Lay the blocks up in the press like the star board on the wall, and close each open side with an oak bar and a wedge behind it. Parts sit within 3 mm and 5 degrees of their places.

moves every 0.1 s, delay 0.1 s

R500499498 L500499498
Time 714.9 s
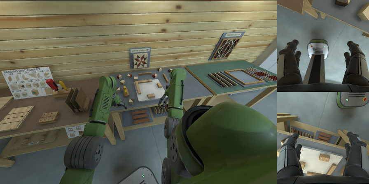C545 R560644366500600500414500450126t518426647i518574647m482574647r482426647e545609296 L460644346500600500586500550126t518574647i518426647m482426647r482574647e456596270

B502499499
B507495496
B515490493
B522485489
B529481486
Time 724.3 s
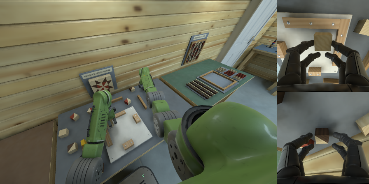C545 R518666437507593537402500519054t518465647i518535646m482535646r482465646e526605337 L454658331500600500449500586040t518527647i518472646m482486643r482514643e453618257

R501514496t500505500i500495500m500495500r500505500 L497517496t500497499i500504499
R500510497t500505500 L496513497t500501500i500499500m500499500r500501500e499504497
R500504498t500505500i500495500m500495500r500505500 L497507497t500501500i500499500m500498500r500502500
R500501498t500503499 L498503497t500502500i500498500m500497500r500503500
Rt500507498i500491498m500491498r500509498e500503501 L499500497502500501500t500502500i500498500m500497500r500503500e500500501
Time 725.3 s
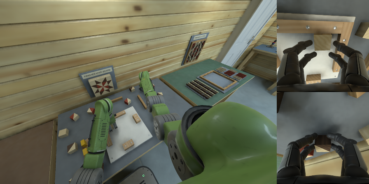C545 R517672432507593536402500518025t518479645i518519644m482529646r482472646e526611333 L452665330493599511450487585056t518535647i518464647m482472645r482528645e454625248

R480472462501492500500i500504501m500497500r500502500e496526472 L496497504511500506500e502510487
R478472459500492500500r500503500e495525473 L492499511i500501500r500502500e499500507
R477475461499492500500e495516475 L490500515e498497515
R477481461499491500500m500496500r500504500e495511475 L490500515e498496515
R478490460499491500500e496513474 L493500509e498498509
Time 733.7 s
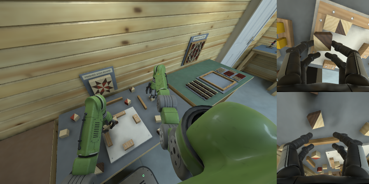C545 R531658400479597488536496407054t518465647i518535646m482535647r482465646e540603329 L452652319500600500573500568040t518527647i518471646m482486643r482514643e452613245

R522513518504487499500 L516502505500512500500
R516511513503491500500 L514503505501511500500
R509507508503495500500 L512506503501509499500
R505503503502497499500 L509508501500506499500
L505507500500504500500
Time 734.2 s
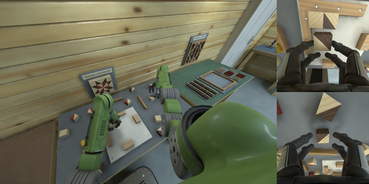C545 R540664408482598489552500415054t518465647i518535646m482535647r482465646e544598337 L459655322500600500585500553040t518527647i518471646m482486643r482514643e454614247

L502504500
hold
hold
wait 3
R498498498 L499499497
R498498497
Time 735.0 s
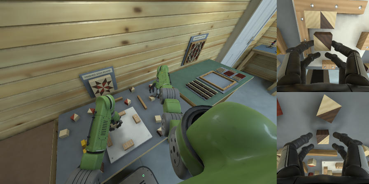C545 R540664408482598489553500415054t518465647i518535646m482535647r482465646e544598337 L460656323500600500586500551040t518527647i518471646m482486643r482514643e455615248

L499499498
R500499498
hold
R500500498 L500501499
R499506498 L500509499
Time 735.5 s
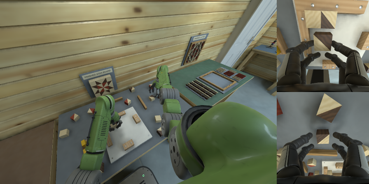C545 R540664408482598489553500415054t518465647i518535646m482535647r482465646e544598337 L460656322500600500586500551040t518527647i518471646m482486643r482514643e455615248

R499513498 L499517499
R499517498500499501500 L499520500
R499517498t500503500i500498500m500497500r500502500 L498520501t500492498i500512497
R499514498t500505500i500495500m500495500r500505500 L498517502t500497499i500504499
R500510498t500505500m500495500 L497513502t500501500i500499500m500499500
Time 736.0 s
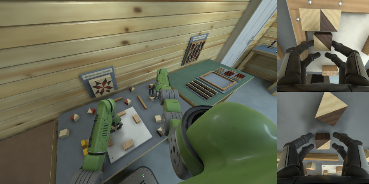C545 R539672408482598489553500415052t518466647i518534646m482534647r482466646e544600338 L459666323500600500586500551040t518527647i518471646m482486643r482514643e455620248

R500504498t500505500i500495500m500495500r500505500 L498507501t500501500i500499500m500498500r500502500
R500501498t500501500i500499500m500498500r500501500 L499502500t500502500i500498500m500497500r500503500
Rt500505499i500494499m500493498r500506499 L500499499499501502500t500502500i500498500m500497500r500504500
R499499497t500508498i500489498m500488497r500511498 L500499499498501504500t500506500i500494500m500491501r500509501
R495496492500503500500t500509497i500487497m500486496r500513497 L502497500495500509500t500507500i500494500m500485503r500515503
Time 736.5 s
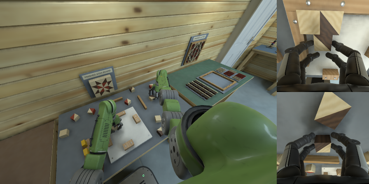C545 R539674408482598489553501415039t518473646i518528646m482528646r482470646e544602338 L459668324498600499586502550046t518530647i518468646m482483643r482517643e455621249

R491491486500506500500t500498501i500502501m500499501r500502501 L503496499492500514500t500504500i500496500m500485503r500515503
R485485479500509500500i500506502 L502494499490500517500i500499500m500489503r500512503
R480479473500512500500r500503500 L500494497491500516500i500501500m500494501
R476473468500514500500 L494496494495500510500m500496501r500504501
R475470465499515500500m500498499 L487498491
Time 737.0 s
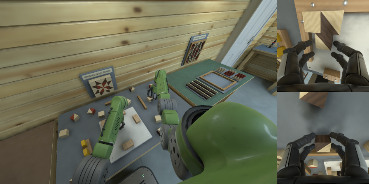C545 R532667398480598493540501408038t518473647i518527647m482529648r482471647e541609327 L459666323474595484582530548055t518535647i518464646m482467646r482533647e460613256

R473473464499516500500m500497499r500504499 L482499489
R473480464499516500500 L482499490500500500500
R474489465498516501500m500496499 L488500494
R475496466498516501500r500504499 L495499498
R474500467499516500500m500495499 L501495501
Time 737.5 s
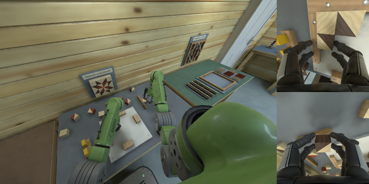C545 R519657381479598499511501401038t518473647i518527647m482529647r482471647e537616310 L452666320473595484582532548055t518536647i518465646m482465647r482535647e459613254

R474501466499515500500 L505490503
R473500465499515501500m500495498r500505499 L504485501
R473499465499516501500 L500482500
R474499465499516500500m500494498 L492486501501498500500
R474500465499516500500 L482493504502496499500
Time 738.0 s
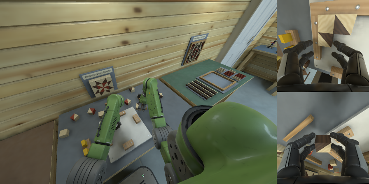C545 R506657364479598505482501402038t518473647i518527647m482529646r482471647e533625292 L453660322473595484582532548055t518535647i518465646m482465647r482535647e459609255

R474500466499516500500m500494499e498509474 L470498508504494498500
R474500466499515500500r500506499e500505475 L461499512505493498500
R474499466499515500500m500493499e501504476 L455499514506491498500e482502508
R474499466499516501500e501506479 L452499514507491498500e489498505
R474499466500516501500 L451499514507490498500
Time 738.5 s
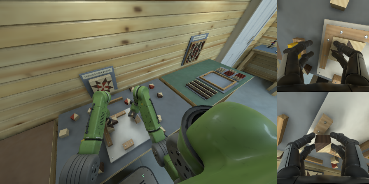C545 R492656346482598510455500411038t518473647i518527647m482529646r482471647e532629278 L434658328478597488576525560055t518535647i518465646m482465647r482535647e452608258

R474500466500516501500m500493499r500507499 L451499514507490498500
R475500466499516500500e502503486 L451498515507490499500
R475500466499515500500r500507498 L451499515507490499500
R474499466499515501500m500492499 L451499516508490500500
R474500466499516501500r500508498 L451500515508490500500
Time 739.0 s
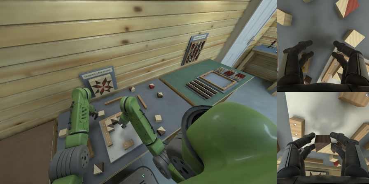C545 R479656329485598515431501428038t518473647i518527647m482529647r482471647e534631270 L408658336483598496564515576055t518535647i518465646m482465647r482535647e441608265

R476499468499515500500e500496496 L451499515508490500500e475502513
R479499471499513500500e499493497 L452499515508489501500
R483499476500511501500 L454503514507490501500
R488500482500508501500r500508498 L459507513507491501500
R493500489499505500500m500491498e498497500 L467509510506493501500
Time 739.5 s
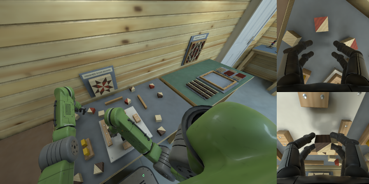C545 R468656314489598519416500446038t518473647i518527647m482528647r482471647e533631267 L383658345483598504548505587055t518535647i518465646m482465647r482535647e428607272

R496500494499503500500r500509498e500494500 L477510507505495501500
Re500496500 L486507504503497501500
L494504502502498501500
hold
Rm500490498
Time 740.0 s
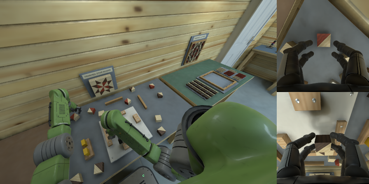C545 R466656312489598518414500450038t518473647i518527647m482528647r482472647e533629267 L374663348481598508541500591055t518535647i518465646m482465647r482535647e422606274

hold
Rm500490497r500510498
hold
L500499499
R501499500
R502500500
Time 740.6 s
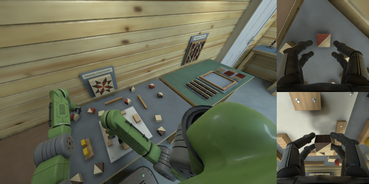C545 R466656312489598518414500450038t518473647i518527647m482528647r482471647e533630267 L374663348481598509542500591055t518535647i518465646m482465647r482535647e422606274

Rr500511498
hold
Rm500490498
hold
R500504500 L501503500
R499513501 L502510501500499500500
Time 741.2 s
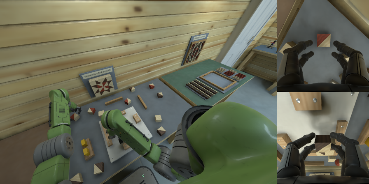C545 R467656313489598518414500450038t518473647i518527647m482528647r482472647e533630267 L373663348481598509542500591055t518535647i518465646m482465647r482535647e421606274

R498519502m500489497r500511497 L502516501
R499521502r500512497 L501518500500499500500
R499519503t500495500i500506500m500494498r500506498 L501516500t500494500i500505500m500506500r500494500
R498515503t500492500i500508500m500498498r500502498 L501512499t500489500i500511500m500511500r500489500
R499509502m500499498r500501498 L501507499t500488500i500512500m500512500r500488500
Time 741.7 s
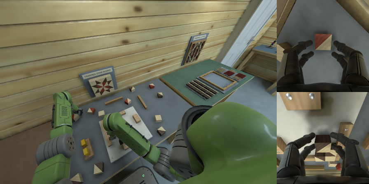C545 R466665314489598518414500449040t518472647i518528647m482528647r482472647e534635267 L374671349481598508540500592053t518534647i518465646m482466647r482534647e422608275

R500504501m500500499r500500499 Lt500496500i500504500m500502500r500497500
R500501500500500501500m500501500r500499500 L501501499t500497499i500505499m500503499r500497499
R500499500499500503500m500501500r500499500 Lt500494497i500511497m500507497r500493497
R501498500496500507500m500502500r500498500 L500499499t500491497i500514496m500511496r500490496
R503496500493500512500m500503501r500496501 L501495499
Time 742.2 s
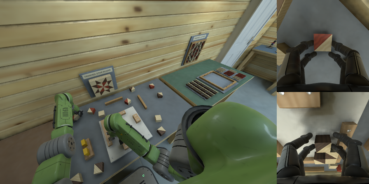C545 R465668315488598517414498450054t518465647i518535647m482530646r482470646e533637267 L374673349481598508540500592041t518528647i518471647m482476646r482523646e421609275

R504495500491500515500m500504501r500496501 L501488499t500489497i500515496m500507498r500493498
R503495499490500517500 L501481499
R498496496492500513500r500498500 L501475499r500497500
R491498493497500507500 L501471499m500501500
R485499491m500501500 L503472498500499500500
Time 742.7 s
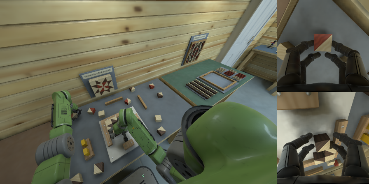C545 R464666314464593503418470452054t518465647i518535647m482534646r482466647e538640264 L374666349481598508540500592040t518527646i518471646m482487643r482513643e421607275

R483499490500500500500 L508477497500498500500
R487500492 L515485496500496500500
R492500496 L522493495500494500500
R499497500 L527498494500492500500
R505492503 L530499493499492500500
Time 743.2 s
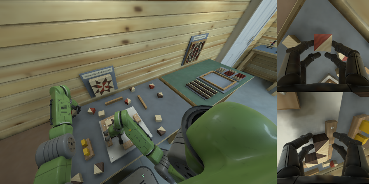C545 R458666311463593503418468452054t518465647i518535647m482535646r482465646e536641266 L380656347480598508535500594040t518527646i518471646m482487643r482513643e425606273

R510487506 L531499492499491500500
R513483510500501499500 L532500492500491500500
R518482517500502498500 L531499493500491500500
R525484524500503497500 L531499493500491500500
R531490530500503496500 L532500493499492500500
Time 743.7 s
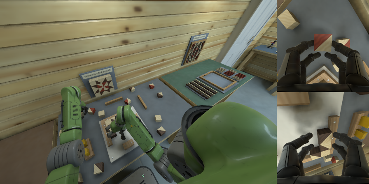C545 R463659316464593503417469453054t518465647i518535647m482535646r482465646e535638267 L395656344479598505520500598040t518527646i518471646m482487643r482513643e434611270

R534495533500504496500 L532500492499492499500
R536498535500505496500 L531499493500491499500
R536499535500505495500 L531499493500491500500
R536500536500504495500 L531500492500491500500
R536500536500504495500 L531499492500491500500
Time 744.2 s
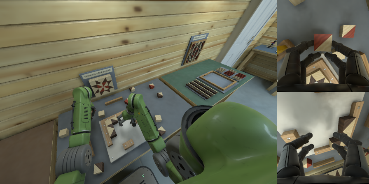C545 R481657334470595504412474460054t518465647i518535647m482535646r482465646e534633272 L412656341479598501504500600040t518527646i518471646m482487643r482513643e441614266

R536499535500505495500 L531500492499491499500
R536499535500505495500 L531500493499492499500
R536499536500505496500 L531499493500492500500
R536499536500505496500 L531499492500491500500
R536499536500505495500 L531499492500491500500
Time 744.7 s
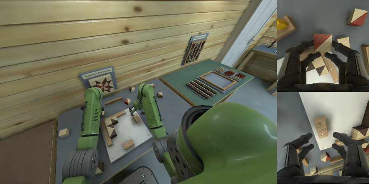C545 R500657353478597505408480467054t518465647i518535647m482535646r482465646e533628282 L428656337479598498488500599040t518527646i518471646m482487643r482513643e448615264

R536499535499505495500 L530500492499492500500
R536499535499505495500e504487530 L530499493500492500500
R536499535500505495500e506487530 L530499493500491499500
R535499535500505496500e507488531 L531500492500491499500
R535499535500505496500 L531500492499491500500
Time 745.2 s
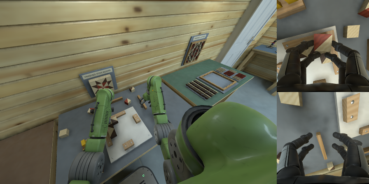C545 R520658372486599504404487476054t518465647i518535647m482535646r482465646e535622297 L445657333480598495472499596040t518527646i518471646m482487643r482513643e455615262

R535499536500505495500 L530499492500491500500
R535499536500505495500 L530499492500492499500
R535498536499505496500 L529500492500492499500
R535498536499505496500 L528499493500492500500
R534500535500505496500 L524499493500493500500
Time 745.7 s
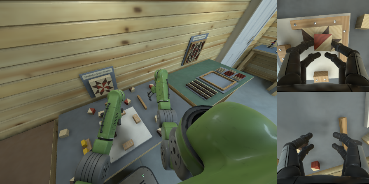C545 R539658391493600502401493485054t518465647i518535647m482535646r482465646e540615315 L461657330481598492458500591040t518527646i518471646m482487643r482513643e460615261

R532504532500504496500 L518499494500495500500
R526507527500504496500 L511499496499497500500
R520509521500503497500 L507499497499498499500
R513508515501502498500
R506504508
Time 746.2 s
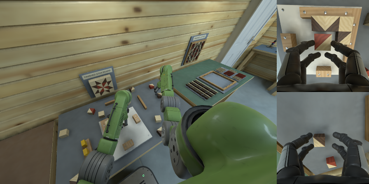C545 R555661407499600499400498492054t518465647i518535647m482535646r482465646e546606331 L470657327482598489450500587040t518527646i518471646m482487643r482513643e463614261

R502501503
hold
hold
hold
L500499499
hold
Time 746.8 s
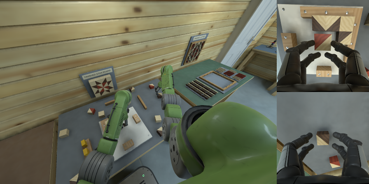C545 R557663410499600500400499493054t518465647i518535647m482535646r482465646e547606333 L470657327482598489450501586040t518527646i518471646m482487643r482513643e464614261

R498499498
hold
hold
R499498498
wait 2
R501506497500500499500 L499505498501499500500
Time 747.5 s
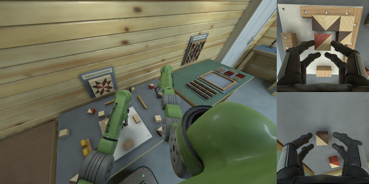C545 R556663410499600500400499493054t518465647i518535647m482535646r482465646e547606333 L470657327482598489450501586040t518527646i518471646m482487643r482513643e464614261

R501513496 L497512498e499507499
R501517496 L496518498e498507497
R501516497t500503500i500497500m500497500r500503500e501504500 L496519497t500492498i500512497e498508498
R500514497t500505500i500495500m500495500r500505500e500503499 L496517496t500497499i500504499e498508497
R500509497t500505500i500495500e500503501 L496512496t500501500i500499500m500499500r500501500
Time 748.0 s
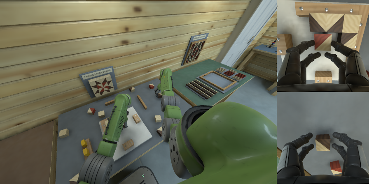C545 R557670409500600500400500493052t518466647i518534647m482534646r482466646e547608332 L468665327482598489449500586040t518528646i518471646m482487643r482513643e463617259

R500505497t500505500i500495500m500495500r500505500e500503501 L497507497t500501500i500499500m500498500r500502500e499504499
R500501498t500502500i500498500m500498500r500502500e500501502 L498502498501500501500t500502500i500498500m500497500r500503500
Rt500506499i500492499m500492499r500507499e500499502 L499499498502500501500t500503500i500498500m500497500r500503500
R499499498t500509498i500488497m500488497r500512497 L500498498504500502500t500506500i500494500m500491501r500508501
R495495495500497500500i500488497m500488497r500512497 L501496498509500506500t500507500i500494500m500484503r500516503
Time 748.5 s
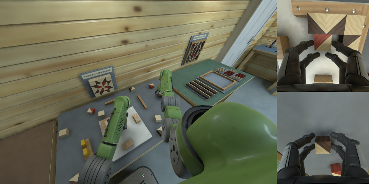C545 R557672409500600500400500493037t518473646i518526646m482529646r482471646e547609332 L467667326481598491449498586046t518531646i518468646m482484643r482516643e462618258

R489491490500493500500t500497500i500503500m500499500r500502500 L502495497514500509500t500504500i500496500m500484503r500516503
R483484485500489500500t500494501i500508502 L502495497517500510500t500501500i500499500m500488502r500513502
R479478481500486499500 L500495498516500509500i500501500m500493501r500507501
R475473480500483499500m500498500r500503500 L496497505510500506500r500504501
R473471479499481500500r500504500 L491499512
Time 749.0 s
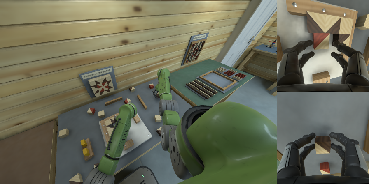C545 R549665403501600501403501475038t518473646i518527646m482529647r482470647e543611327 L468665327467593515451469582055t518535646i518464646m482467646r482533646e464626248

R472475479499481500500m500497500 L490500515
R473481478499481500500r500504500 L491500514
R473489477499481500500 L493499508
R472495477499481501500m500495499r500504499 L495498502
R472498476499481501500 L499494495
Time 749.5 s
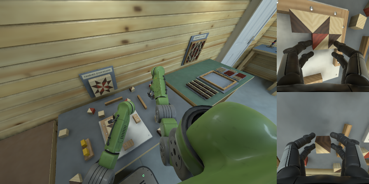C545 R536655392501600501417501444039t518473646i518527647m482530647r482471647e537610317 L463665334466593516452468582055t518535646i518464646m482466646r482535647e464626251

R473499477499481500500r500505499 L501489493
R473499478499481500500m500494499 L496485498500498498500
R472499478500482500500r500505499 L486481506500494496500
R472499478500482500500 L476477513500491494500
R473500478499481500500 L468477516500488493500
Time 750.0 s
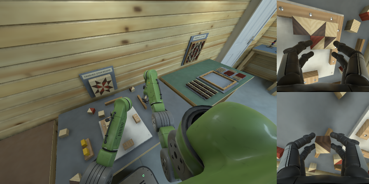C545 R521655381501600501441501419039t518473646i518527647m482529647r482471647e532612307 L460658335468594514446470579055t518535646i518465646m482466646r482535647e463623253

R473500477499481500500m500494498 L462485519500486492500
R473499477500482500500m500493498r500506498 L459494521501485492500
R473499477500481501500 L458498521502485491500
R473499477499481501500 L458498521503485491500e476488523
R473499477499482500500m500493499 L458498521503484491500e475487521
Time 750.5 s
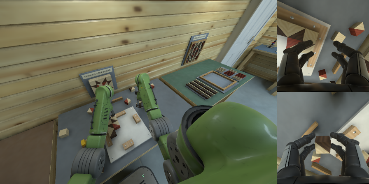C545 R507655369500600501473501404039t518473646i518527647m482528647r482471647e528612298 L440653346481598508424480561055t518535646i518465646m482466646r482535647e454616266

R473499478500482500500r500507498 L459498521504484491500
R473500478500481500500 L459500521505484492500
R473499478499481500500 L458499521505484492500
R473499477499481500500m500492498 L458500521506483492500
R473499477499482501500r500507499 L459501521507483493500
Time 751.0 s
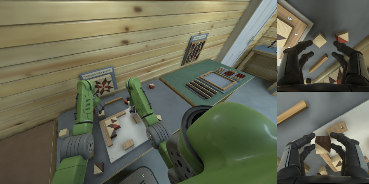C545 R493656358501600500507500400039t518473646i518527647m482529647r482472646e525612291 L418653358494599510407490535055t518535646i518465646m482466646r482535647e440610277

R473500477500482501500r500508499 L462509519507484494500
R474499478500482500500m500492498 L465515517506486494500
R475499479500482500500m500492498 L472516514506488495500
R477500481499484500500 L480512511505491497500
R482500484499487500500m500491498r500509498 L489509506503494499500
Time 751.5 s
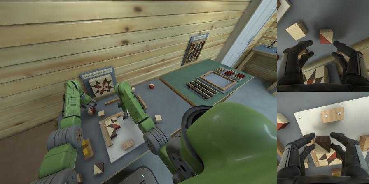C545 R479656347501600501539500408039t518473646i518527647m482528647r482471647e523612286 L401659367501598519400499509055t518535646i518465646m482466646r482535647e428605283

R488499488500491501500 L495504502502497500500
R493499493500494501500 L499501500
R496499496
Rr500510498 L501499499
R500499498
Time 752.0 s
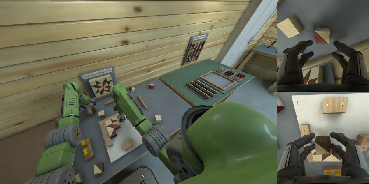C545 R474656343501600500550500413039t518473646i518527647m482528647r482471647e521611285 L398661369501598521400500505055t518535646i518465646m482466646r482535647e426604284

R501499499500500500500
R501499499r500510498
Rm500490498
hold
hold
R501499499r500511497 L502499498
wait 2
R501500499
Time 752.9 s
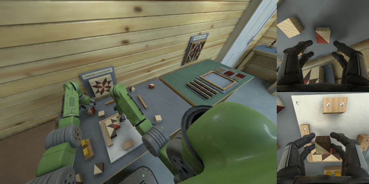C545 R474656343501600500550500413039t518473646i518527647m482528647r482472647e521611285 L399661369501598521400500505055t518535646i518465646m482466646r482535647e426604283

Rm500489498 L500499499
R501504499r500511498 L500503499
R502512499500500501500 L501510500
R501519499 L501516501
R499521499m500488497 L501518501
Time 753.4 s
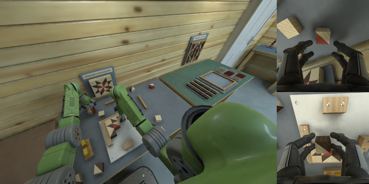C545 R474658343500600500550500413039t518473646i518527647m482528647r482472647e522613284 L399663369501598521400500505055t518535646i518465646m482466646r482535647e426604284

R497518498t500494500i500506500m500495498r500505498 L501517500500499499500t500495500i500505500m500505500r500494500
R496514496t500492500i500508500m500497498r500502498 L501512499t500489500i500511500m500511500r500489500
R497510496i500507500m500499498r500501498 L500507498t500488500i500512500m500512500r500488500
R498505497m500500499r500500499 L500503498t500498500i500502500m500501500r500498499
R500501498501500501500m500501499r500499499 Lt500499499i500505498m500502499r500497498
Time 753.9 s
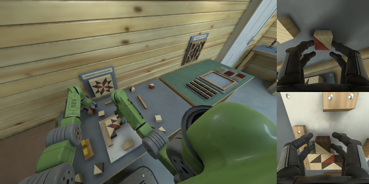C545 R473667342500600500550500413052t518466646i518534647m482529646r482471646e522618283 L399671370501598521400501504042t518528647i518471647m482474646r482526647e426604285

R501499499502500502500m500501500r500498500 L501501498t500495498i500511497m500506498r500493497
R501498499506500504500m500502500r500498500 L501498499t500492498i500513496m500510497r500490497
R502496498512500507500m500504501r500497501 L501494498i500512497
R503495496516500509500m500504501r500496501e519532476 L504488496501502500500t500489498i500515497m500507499r500493499e500498500
R502495496517500510500 L509481492501504501500m500505499r500495499
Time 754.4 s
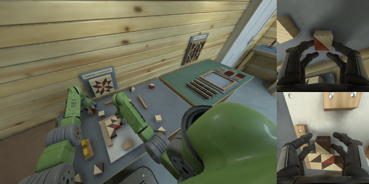C545 R473667342494599509550511414054t518465646i518535646m482531646r482469646e526622278 L399670370502598521400501504041t518528646i518472646m482482644r482517644e426604284

R500495502514500507500 L517475487500506501500
R495496510507500504500m500501500 L524471483500508500500
R491499515 L528473480500510499500
R490500516 L531479478499512500500
R492500512 L533486476499513500500
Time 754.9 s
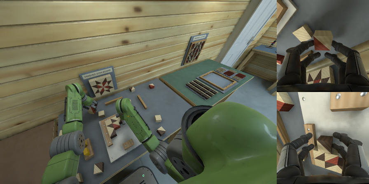C545 R471665346484595527548532418054t518465646i518535646m482535646r482466646e529631274 L408658364503598522401500516040t518528647i518472647m482486643r482513643e431610278

R494498506 L535493475499513500500
R498496499 L535497475499513499500
R502492494 L535499476499513499500
R504487493 L534500476499514500500
R502483495 L534500476499514500500
